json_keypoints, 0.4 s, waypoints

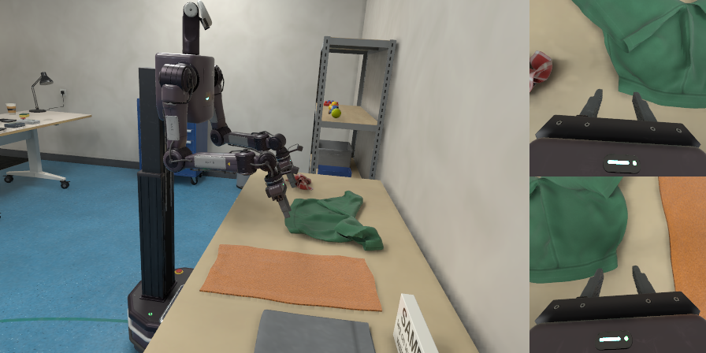R 527 -279 893, 43 0 -90, 0 -100 0, 52. L 528 76 894, 43 1 -90, 2 -100 0, 55. Base. Camera 585 -1554 1417, -11 95 -29, 99 14 6
{"right": {"points": [475.8, -278.5, 1001.4, 527.3, -242.7, 892.8, 527.3, -315.2, 893.1]}, "left": {"points": [476.6, 75.2, 1002.4, 529.0, 38.8, 894.2, 527.8, 113.4, 894.2]}, "base": [0.0, 0.0, 0.000]}

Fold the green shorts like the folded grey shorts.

{"right": {"points": [501.9, -276.9, 956.3, 553.3, -242.5, 847.7, 553.3, -312.0, 847.9]}, "left": {"points": [498.4, 61.1, 956.5, 551.7, 26.9, 848.5, 549.4, 98.4, 848.5]}}
